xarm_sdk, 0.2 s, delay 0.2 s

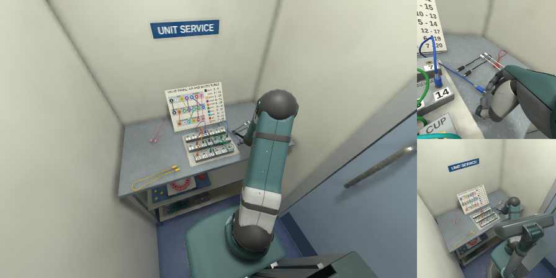R 544 -268 33, 35 20 -91, 49 -87 0, 12, tips 17 28 106, 17 66 108, 6 44 75. Base. Head -19 47. Camera 14 148 740, 65 -22 -73, -32 -95 0
arm.set_servo_cartesian([544.1, -267.6, 33.5, -179.8, -24.1, 29.1])
arm.set_gripper_position(106)
arm.move_thumb(17.4, 27.9, 106.0)
arm.move_index(17.4, 65.9, 107.7)
arm.move_middle(5.8, 43.8, 74.6)
base.move(0.0, 0.0, 0.0)
head.move(-18.8, 47.0)

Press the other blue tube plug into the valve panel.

arm.set_servo_cartesian([581.4, -281.6, 5.9, -179.7, -24.0, 29.8])
arm.set_gripper_position(107)
arm.move_thumb(17.6, 27.1, 106.6)
arm.move_index(17.2, 66.3, 108.0)
arm.move_middle(5.7, 43.9, 75.0)
